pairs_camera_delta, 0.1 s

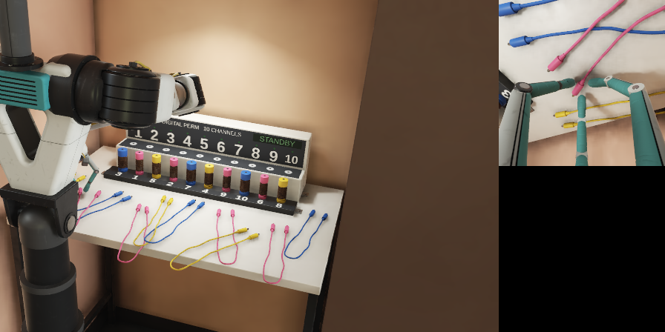R -542 74 1721, -9 76 64, -98 5 -20, 26, tips 0 -20 199, 17 10 199, -17 10 199. Base. Camera 864, 8 -90 -43

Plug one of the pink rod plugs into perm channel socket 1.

position x=-1 y=+16 z=+8 rotation rx=+0.5 ry=-1.0 rz=-0.3 grip=+1 thumb thumb_x=+0 thumb_y=+0 thumb_z=+0 index index_x=+0 index_y=+0 index_z=+0 middle middle_x=+0 middle_y=+0 middle_z=+0 | base forward=+0 left=+0 turn_left=+0.0
